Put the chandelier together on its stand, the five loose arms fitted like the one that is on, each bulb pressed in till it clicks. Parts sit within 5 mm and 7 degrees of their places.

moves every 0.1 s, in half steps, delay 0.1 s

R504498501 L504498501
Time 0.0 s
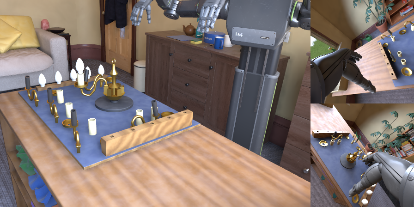C523 R489544588500600500446500416081t513490603i518589604m503590605r489590602l476588586e529534668 L545533493500600500554500584081t513510603i518411604m503410605r489410602l476412586e633478500

hold
Li501500500r500509501l500502501
Lm501500500r500536496l502520506
Li502500500m502500500r502553473l505545497
Lr502543457l506551473
Lr502519463l503531461
Ll502510471
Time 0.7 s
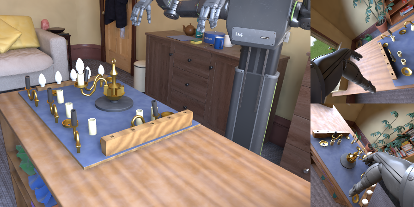C523 R489544588500600500446500416081t513490603i518589604m503590605r489590602l476588586e529534668 L545533493500600500554500584081t513510603i520411604m505410605r491464577l481458582e633478500

hold
Lr500500495l501500495
Lr500499497l500499497
Ri501500500r500491501l500498501 Lr500500498
Rm501500500r500464495l502480506 Lr500500499l500500499
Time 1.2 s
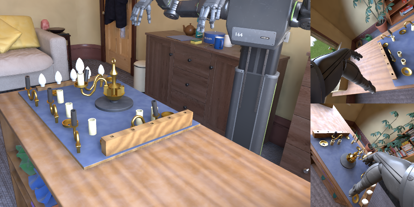C523 R489544588500600500446500416081t513490603i518589604m503590605r489590602l476588586e529534668 L545533493500600500554500584081t513511603i520411604m505410605r491466556l482467551e633478500

Ri502500500m502500500r502447473l505455497
Rr502457456l506449473
Rl503469461
Rr501497482l502490471
Rl500500487
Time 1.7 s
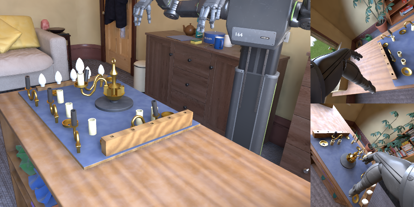C523 R489544588500600500446500416081t513490603i520589604m505590605r491533563l482532564e529534668 L545533493500600500554500584081t513511603i520411604m505410605r492466555l482467550e633478500

Rr500501496l501500495
B502498498
Rr500500498 B509492494
R500500500r500500499 L500500500 B518483489
B526475483
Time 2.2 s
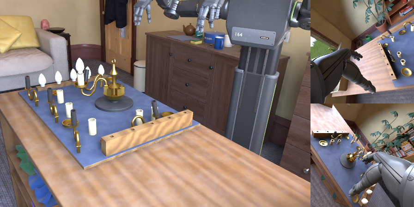C523 R488543589500600500445499416081t513489603i520589604m505590605r492534556l482533550e527534669 L544533493500600500555500584081t513511603i520411604m505410605r492466555l482467550e630478500

B532467478
B538462474
B543457471
B545455469
B546454469
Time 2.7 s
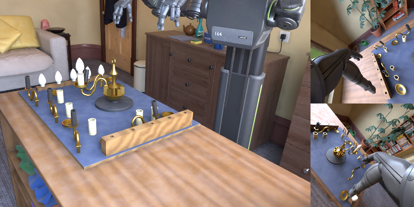C523 R461544596500600500438500421081t513489603i520589604m505590605r492534556l482533550e509534672 L509533496500600500562500579081t513511603i520411604m505410605r492466555l482467550e597478495

B545455470
B543457471
B538462473
B533467477
B526474482
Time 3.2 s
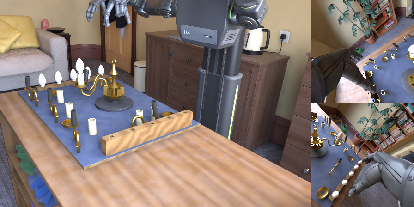C523 R432544608500600500430500428081t513489603i520589604m505590605r492534556l482533550e486534679 L469533503500600500569500572081t513511603i520411604m505410605r492466555l482467550e554478493

B519482488
B510491494
hold
hold
hold
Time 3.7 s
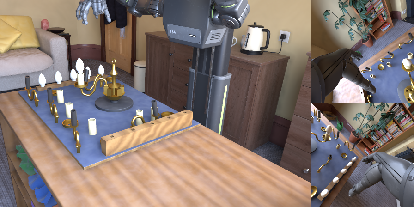C523 R418544614500600500427500432081t513489603i520589604m505590605r492534556l482533550e477534683 L450533508500600500573500569081t513511603i520411604m505410605r492466555l482467550e538477494

hold
hold
hold
hold
hold
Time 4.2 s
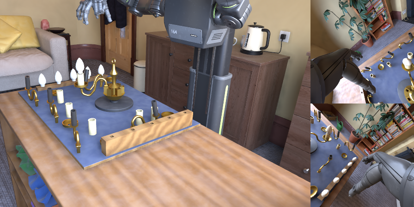C523 R419544614500600500427500432081t513489603i520589604m505590605r492534556l482533550e477534682 L450533508500600500573500569081t513511603i520411604m505410605r492466555l482467550e538478494

R506498499 L506498499
R503508500e498510499 L503510500e496512502
R500526500e498526499 L502526501e496528502
R502544501e500542500 L502546501e497546500
R503558500e502554501 L503558500e497556500
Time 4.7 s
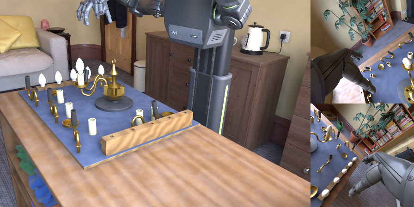C523 R419546614500600500427500432081t513489603i520589604m505590605r492534556l482533550e477535682 L451535508500600500573500569081t513511603i520411604m505410605r492466555l482467550e538479494

R504562501e502558501 L503562500e497560500
R506556499e498558499 L504554498e499558502
R503540500e496548499 L504540501e499548502
R503520500
hold
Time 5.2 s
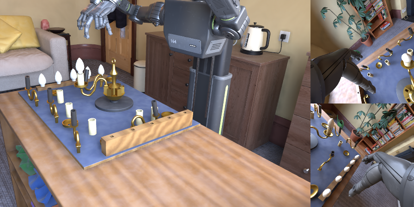C523 R419557614500600500427500432081t513489603i520589604m505590605r492534556l482533550e478546683 L451546508500600500573500569081t513511603i520411604m505410605r492466555l482467550e538490494

hold
hold
L515512484500496500500t500498501i500505501m500502500
L529526467500492500500t500493501i500510501m500508500
L548542446500488500500t500489501i500514501m500512500
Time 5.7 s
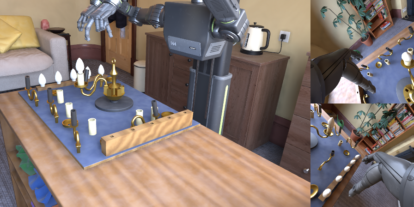C523 R419558614500600500427500432081t513489603i520589604m505590605r492534556l482533550e477548682 L451547508500600500572500569081t513510603i520413605m505411605r492466555l482467550e538491494

L563556430500484500500t500488501i500512500m500512500e542508456
L573564417500480500500t500488500i500511500m500512500e547510453
L576570412500478500500t500488500i500511500m500512500e550514453
L576572412500478500500t500489500i500504500m500511500e551520451
L579572412500478500500t500496500i500504500m500505500e550524453
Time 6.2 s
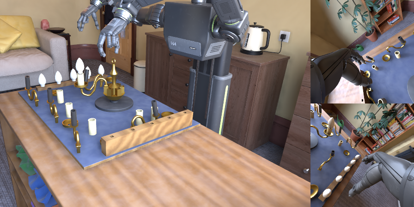C523 R419558614500600500427500432081t513489603i520589604m505590605r492534556l482533550e477548682 L463559492500600500563500577046t513491605i520434606m505431605r492466555l482467550e546493485

L579572412500478500500t500497500m500503500e550526453
L579572412500478500500t500496499i500503499m500503499e549528454
L577570415500480497500t501476495i499512498m500512497r500500498l500500498e549542450
L570566420500480497500t500497500i500502500m500502500r500499500l501500500e551554448
L559554434498484499500t500505501i500497501m500497501r500500501l500500501e543548458
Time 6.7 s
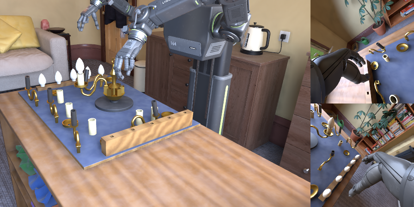C523 R419558614500600500427500432081t513489603i520589604m505590605r492534556l482533550e477548682 L478574475500600500551500586021t513475603i519442604m505442604r492466554l482467549e557499475

L545542449500488500500r500500501l500500501e533534470
L529526469500492500500
L517512485
hold
hold
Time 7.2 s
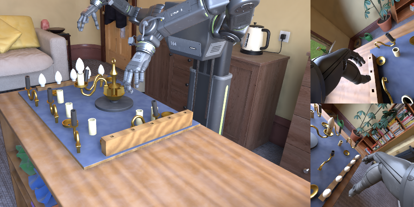C523 R419558614500600500427500432081t513489603i520589604m505590605r492534556l482533550e477548682 L485580467500600500545500589036t513485605i520436606m505436605r492466556l482467550e563505469

hold
hold
hold
L503498500
L506498499
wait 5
R500494500
hold
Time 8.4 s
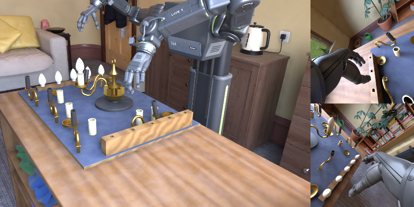C523 R419558614500600500427500432081t513489603i520589604m505590605r492534556l482533550e477548682 L486580467500600500545500589036t513485605i520436606m505436605r492466556l482467550e564505469

R500494500
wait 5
R506498499
hold
R506496499499500502500
hold
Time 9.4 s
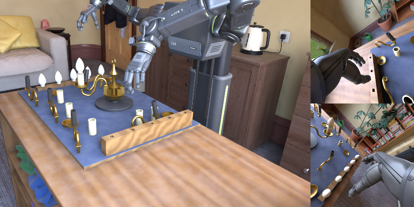C523 R419557614500600500427500432081t513489603i520589604m505590605r492534556l482533550e477548682 L486580467500600500545500589036t513485605i520436606m505436605r492466556l482467550e564505469

hold
R503498500
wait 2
R503500500
R500502497498502499500
R497506495497504498500e494508498
R490512490492506497500e489514491
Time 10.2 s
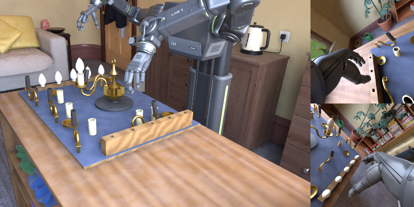C523 R419557614500600499427499432081t513489603i520589604m505590605r492534556l482533550e477548682 L486580467500600500545500589036t513485605i520436606m505436605r492466556l482467550e564505469

R485518486490508497500e489520491
R480522480488510496500e483526486
R477528474487512495500e480532484
R472530465484514495500e473538476
R468534457484514495500e470538474
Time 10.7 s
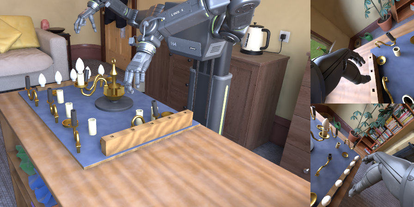C523 R415561611503600493423497436081t513489603i520589604m505590605r492534556l482533550e474552680 L486580467500600500545500589036t513485605i520436606m505436605r492466556l482467550e564505469

R467536448484514495500e465540467
R466538440482514494500e462538465
R463536430482516494500e456538458
R462536422484516495500e453532456
R464532413486514499500e450526451
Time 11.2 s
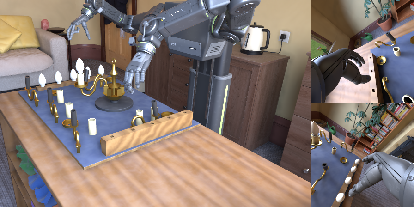C523 R408569600506598481417494445081t513489603i520589604m505590605r492534556l482533550e468560674 L486580467500600500545500589036t513485605i520436606m505436605r492466556l482467550e564505469

R465528409487514500500e448518449
R466522404488512503500e446512445
R466516404489512504500e446508442
R464510406491512508500e446498442
R465506409494512511500e448490444
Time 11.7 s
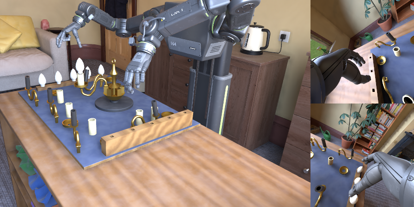C523 R400575582505596472412491453081t513489603i520589604m505590605r492534556l482533550e457563664 L486580467500600500545500589036t513485605i520436606m505436605r492466556l482467550e564505469

R465500414496512515500e451480449
R465496422496512518500e454472451
R465490432497512520500e459466458
R462486445498512522500e462460460
R462482455500512523500e468458467
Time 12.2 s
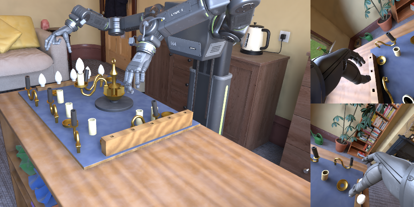C523 R392575565494595470410482461081t513489603i520589604m505590605r492534556l482533550e448559654 L486580467500600500545500589036t513485605i520436606m505436605r492466556l482467550e564505469

R460480466500512523500e472458471
R460478476500512523500e477456477
R458478485500512523500e482460481
R461478492500512523500e485458486
R463478499501512521500e489462489
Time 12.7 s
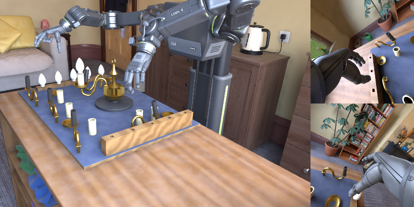C523 R384572558478593471411469468081t513489603i520589604m505590605r492534556l482533550e442551648 L486580467500600500545500589036t513485605i520436606m505436605r492466556l482467550e564505469

R466478504502510520500e490464490
R470480509501508518500e495472496
R474482510500508516500e495474496
R479484511500506513500e497478498
R483486509500506510500e498486499
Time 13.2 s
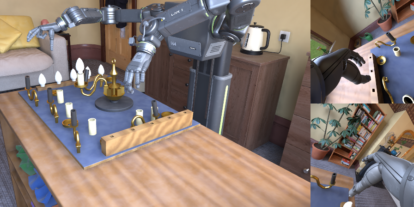C523 R376568558465590473413458473081t513489603i520589604m505590605r492534556l482533550e441544647 L486580467500600500545500589036t513485605i520436606m505436605r492466556l482467550e564505469

R488490509e498490499
R493492505
R498494503500502503500
hold
R503498500
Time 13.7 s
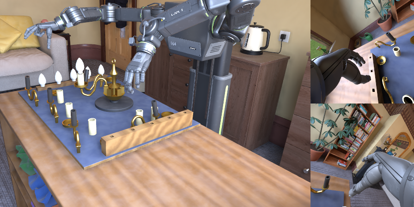C523 R373566560459588474415453476081t513489603i520589604m505590605r492534556l482533550e441542647 L486580467500600500545500589036t513485605i520436606m505436605r492466556l482467550e564505469

hold
hold
hold
R502504494500506497500t500504501i500494501m500496500
R503510487498516496500t500509501i500488501m500491500
R502520478496526492500t500511501i500486501m500488500
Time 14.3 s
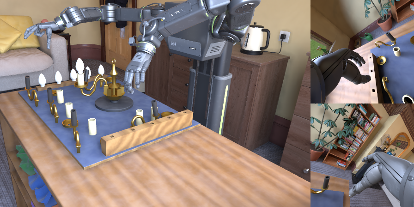C523 R373566560459588475415453477081t513490604i520587605m505589605r492534556l482533550e441542647 L486580467500600500545500589036t513485605i520436606m505436605r492466556l482467550e564505469

R502526471495534491500t500513500i500489500m500488500
R502532468494538488500t500512500i500489500m500488500
R502534466493542487500t500512500i500490500m500488500
R503534464493544487500t500506500i500496500m500493500
R501536463493544487500t500505500i500496500m500495500e480508416
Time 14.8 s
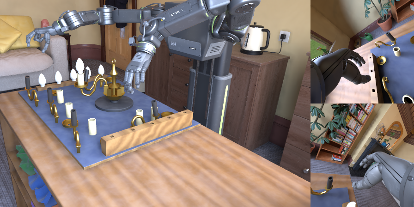C523 R372572555460590480409459498047t513509605i520567606m505570605r492534556l482533550e437544637 L486580467500600500545500589036t513485605i520436606m505436605r492466556l482467550e564505469

R502538461494544488500t500503500m500497500e481474411
R502536461494544488500t500505499i500496499m500497499e484434401 Le497500500
R503534464496546489500t502523494i499487497m500488496r500500498l500500498e490412393
R499530469497548490500t500504500i500498500m500497500r500500499l500500499e498416386
R497528472496548492500t499495501i500504501m500502501l500500501e506432382
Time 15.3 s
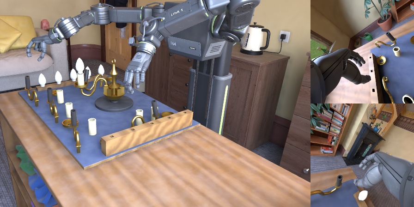C523 R373581547465593487409469527028t513520603i520560605m505561604r492534555l482533550e433538619 L486580467500600500545500589036t513485605i520436606m505436605r492466556l482467550e564505469

R497530472496548492500m500506502r500500501l500500501e514452379 L502498501
R495536471496546492500e518480380
R495542471498542493500e523502386
R494546475497532495500e520522406
R494544482497522498500
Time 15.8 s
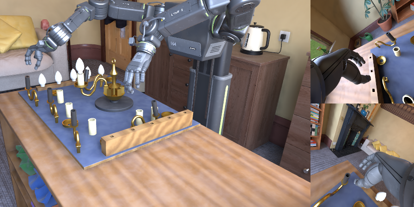C523 R371588541468595496420475555035t512515604i520563605m505563605r492534556l482533550e435530596 L486580467500600500545500589036t513485605i520436606m505436605r492466556l482467550e564505469

R495530491498512499500
hold
hold
R502502501
hold
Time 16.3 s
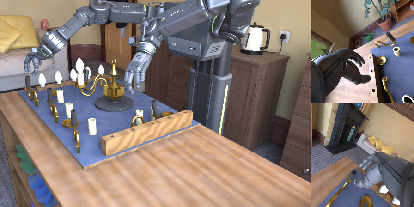C523 R370594539469595498426477563036t512515604i520563605m505564605r492534556l482533550e437533588 L486580467500600500545500589036t513485605i520436606m505436605r492466556l482467550e564505469

hold
R497514500
R492532501
R487548500
R484554500
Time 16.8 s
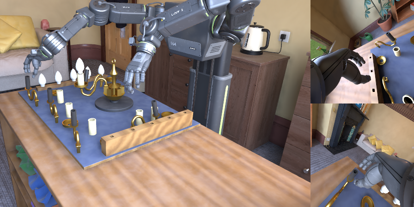C523 R370596539469595498426477563036t512515604i520563605m505564605r492534556l482533550e437535587 L486580467500600500545500589036t513485605i520436606m505436605r492466556l482467550e564505469

R486548502
R489540501t501503500i500497500m500497500
R493528502t501505500i500495500m500495500
R496518502i500495500m500495500
R499510502t500504500i500494500m500495500
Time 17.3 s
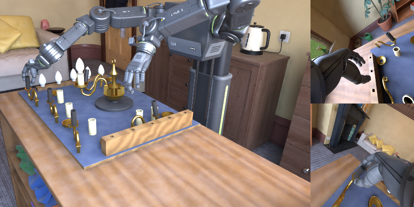C523 R366606539469595498426477563031t513517604i520561606m505561605r492534556l482533550e439542583 L486580467500600500545500589036t513485605i520436606m505436605r492466556l482467550e564505469

Rt500504500i500494500m500495500
Ri500494500m500495500
Rt500504500i500494500m500495500
Rt500504500i500494500m500495500
Rt500504500i500494500m500495500
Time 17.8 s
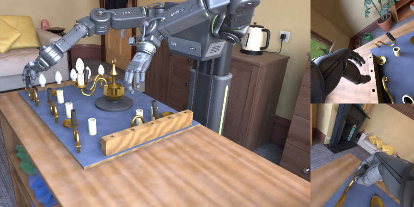C523 R366607539469595498426477563017t513523604i520552606m505554605r492534556l482533550e439544583 L486580467500600500545500589036t513485605i520436606m505436605r492466556l482467550e564505469

Rt499500500i500496500m500499500
Rt500507498i499496498m500497498r500500499l500500499
Rt501514496i499494497m500495497r500500497l500500498
R503494502t502517495i499494497m500494497l501500498
R503478502t502513496i499495498m500495498l501500498
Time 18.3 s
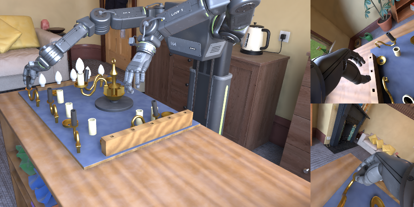C523 R366607539469595498426477563012t512524604i520548605m505551605r492534554l482533549e439544583 L486580467500600500545500589036t513485605i520436606m505436605r492466556l482467550e564505469

R503460502r500500498l501500498
R503442502r500500498
R503436502r500500498l500500498e496462505 Le498502499
R502450501t501513496i499494498m499494498r500500498l500500498
R503470502t502515495i499493497m499493497r500500498
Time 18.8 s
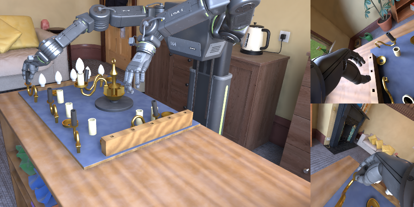C523 R366600539469595498426477563012t513525604i520549605m505551605r492533551l483533546e438539585 L486580467500600500545500589036t513485605i520436606m505436605r492466556l482467550e564505469

Rt502517494i498492497m500492497r500500498l500501498
Rr500501498
hold
R502496501l500501499
hold
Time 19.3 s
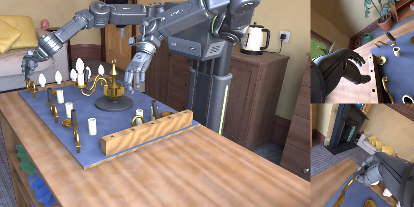C523 R366597539469595498426477563011t513526604i520548605m506551605r492534548l482534543e438537585 L486580467500600500545500589036t513485605i520436606m505436605r492466556l482467550e564505469

Rm499492496r499501499
R506496499
R513494493501492498500
R525488484504482495500
R539484472505468494500
R550480463507458491500
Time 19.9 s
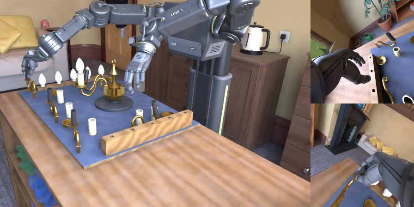C523 R367596538470595498424477560011t513526604i519548605m505551605r491535547l482535543e438536586 L486580467500600500545500589036t513485605i520436606m505436605r492466556l482467550e564505469

R557478456510452490500
R560476453510450490500
R561474451510450490500e500466513
R561474451509450489500
R561474451509450489500
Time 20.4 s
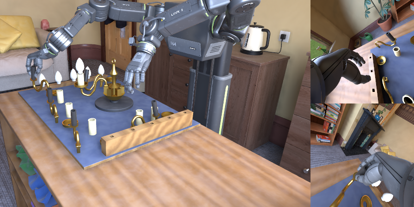C523 R378592529476597496408479533011t513526604i519548605m505551605r491535547l482535543e437530591 L486580467500600500545500589036t513485605i520436606m505436605r492466556l482467550e564505469

R561476451510450487500
R563476453510448487500
R563476453509448489500
R563476455509448489500
R565480459506448489500t500516494m500493497r500501499l500501500e502482504
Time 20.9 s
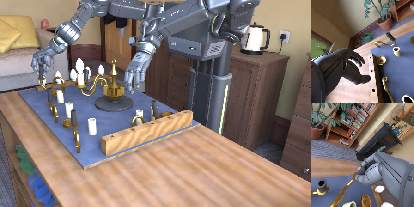C523 R390588519485599496401485497011t514526604i519548605m505551605r491535547l482535543e437525593 L486580467500600500545500589036t513485605i520436606m505436605r492466556l482467550e564505469

R567480463506448489500
R567482466503448490500
R570486469503448490500
R571488472503448490500
R573490476501448488500
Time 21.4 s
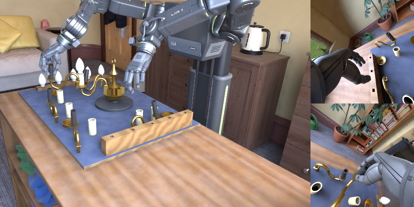C523 R403585511494600496408493462011t513526604i519548605m505551605r491536547l482535543e437521595 L486580467500600500545500589036t513485605i520436606m505436605r492466556l482467550e564505469

R574490480501448488500
R576494484499448489500e498498516
R577494486497448488500e498498516
R577496489497450488500
R579498490497450488500
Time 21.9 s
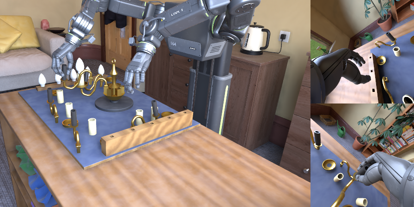C523 R418584507502600496426499432011t513526604i519548605m505551605r491536547l482535543e436521598 L486580467500600500545500589036t513485605i520436606m505436605r492466556l482467550e564505469

R579498490497448488500
R579498490497448488500
R577498489497448488500
R579500490496448489500
R577504489496450489500
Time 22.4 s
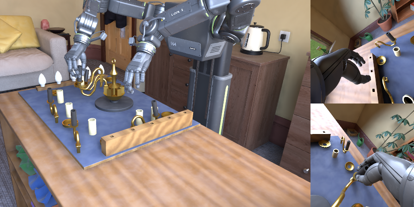C523 R433583505511599497455503411011t513526604i519548605m505551605r491536547l482535543e435522601 L486580467500600500545500589036t513485605i520436606m505436605r492466556l482467550e564505469

R573514491496452489500e497526488
R557528492497462490500e498528483
R542538495498474493500e499524482
R522532497500486497500e499524489
Re499514494
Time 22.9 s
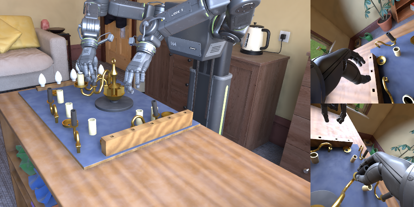C523 R446587503518598500483503402011t513526604i519548605m505551605r491536547l482535543e435527599 L486580467500600500545500589036t513485605i520436606m505436605r492466556l482467550e564505469

hold
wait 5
R502498504
hold
hold
hold
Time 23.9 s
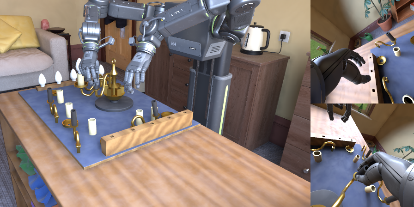C523 R447590503518598500486503401011t513526604i519548605m505551605r491536547l482535543e435528599 L486580467500600500545500589036t513485605i520436606m505436605r492466556l482467550e564505469

hold
R502504501500498497500
R502510501498496496500
R502514501
R502516501
R502514501
